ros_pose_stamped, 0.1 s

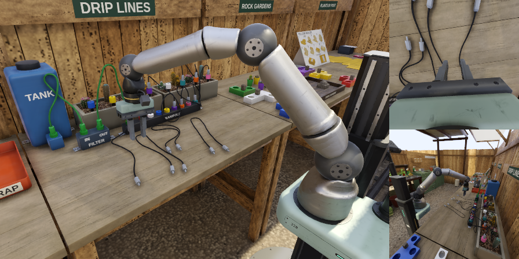R 368 -509 83, 5 6 -100, 100 -5 5, 29. Camera 695 148 495, -58 -66 -48, -75 66 2
pose: {position: {x: 0.3679, y: -0.5088, z: 0.0830}, orientation: {x: -0.724, y: -0.689, z: -0.039, w: 0.003}}
gripper: {position: 0.0292}

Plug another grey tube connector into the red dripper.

pose: {position: {x: 0.4001, y: -0.4792, z: 0.0745}, orientation: {x: -0.737, y: -0.661, z: -0.116, w: 0.085}}
